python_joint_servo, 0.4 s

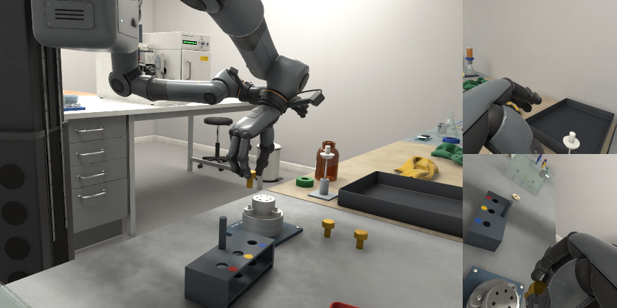R joints 62 50 -84 106 92 -101 -143, 418 -184 134, 0 0 -100, -83 -55 0, 18, tips 17 29 123, 25 63 124, 6 65 124, -13 42 58. L joints -12 34 -24 117 -1 -21 75, 541 152 216, 43 -64 -64, -90 -29 -32, 96, tips 17 13 122, 29 -106 123, 6 -107 125, -18 -107 121. Torso joints 772. Base. Camera 342 -971 337, 4 98 -21, 100 -3 4
right.servo_j([1.080, 0.875, -1.468, 1.857, 1.611, -1.759, -2.503])
right.gripper.move(0.018)
right.move_thumb(0.017, 0.029, 0.123)
right.move_index(0.025, 0.063, 0.124)
right.move_middle(0.006, 0.065, 0.124)
right.move_ring(-0.013, 0.042, 0.058)
left.servo_j([-0.201, 0.589, -0.426, 2.046, -0.025, -0.373, 1.315])
left.gripper.move(0.096)
left.move_thumb(0.017, 0.013, 0.122)
left.move_index(0.029, -0.106, 0.123)
left.move_middle(0.006, -0.107, 0.125)
left.move_ring(-0.018, -0.107, 0.121)
torso.move(0.772)
base.move(0.000, 0.000, 0.000)

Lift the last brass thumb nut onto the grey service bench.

right.servo_j([1.008, 0.855, -1.316, 1.728, 1.845, -1.533, -1.952])
right.gripper.move(0.001)
right.move_thumb(0.018, 0.044, 0.119)
right.move_index(0.024, 0.057, 0.122)
right.move_middle(0.006, 0.056, 0.121)
right.move_ring(-0.013, 0.043, 0.057)
left.servo_j([-0.202, 0.587, -0.427, 2.044, -0.026, -0.371, 1.314])
torso.move(0.773)
